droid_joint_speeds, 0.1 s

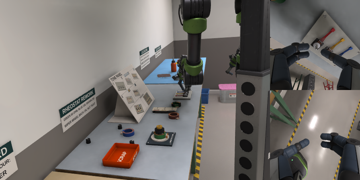R joints 63 -3 115 37 -106 56, 342 -559 110, 30 -39 -87, -46 -86 23, 27, tips 0 -23 130, 12 21 131, -12 21 131. L joints -44 16 84 -12 -66 -153, 479 -152 54, -8 -4 -100, 93 -35 -6, 27, tips 0 23 130, 12 -22 131, -12 -21 130. Torso joints 715. Base. Camera -637 1133 572, 77 -58 -28, -62 -78 -9

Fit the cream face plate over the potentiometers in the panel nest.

[0.00, 0.01, -0.02, 0.00, 0.00, 0.00, 0.79, 0.000, 0.000, 0.000, 0.000, 0.000, 0.000, 0.000, 0.000, 0.000, -0.07, -0.78, 0.79, -0.83, 0.65, 1.01, 0.78, 0.000, 0.000, 0.000, 0.000, 0.000, 0.000, 0.000, 0.000, 0.000, 0.000, 0.000, 0.000, 0.00]
